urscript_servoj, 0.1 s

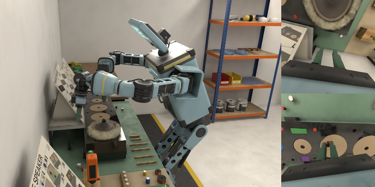R joints 116 32 -93 105 91 -88 58, 474 -120 186, -1 0 -100, -26 97 0, 12. L joints 120 36 -89 69 87 -88 33, 649 287 248, 15 1 -99, 0 100 1, 30. Torso joints 425. Base. Camera 634 1559 835, -23 -91 -34, -97 23 3
servoj([2.0279, 0.5649, -1.6151, 1.8390, 1.5884, -1.5371, 1.0111]) # right
rq_move(227) # right
servoj([2.0937, 0.6363, -1.5545, 1.2069, 1.5249, -1.5394, 0.5736]) # left
rq_move(185) # left
set_torso([0.425])
set_base([0.000, 0.000, 0.0000])

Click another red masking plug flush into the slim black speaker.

servoj([2.0295, 0.5741, -1.6140, 1.8541, 1.5874, -1.5361, 1.0168]) # right
rq_move(255) # right
servoj([2.0979, 0.6414, -1.5541, 1.2261, 1.5240, -1.5430, 0.5869]) # left
set_base([0.034, 0.018, 0.0005])
